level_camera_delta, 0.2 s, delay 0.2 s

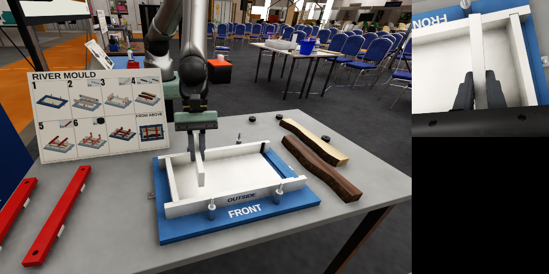R -14 328 421, 7 90 -43, -99 0 -16, 15. Base. Camera 437, 1 53 85, 100 -3 0

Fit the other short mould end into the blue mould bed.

R609497524500494500486 B500500500
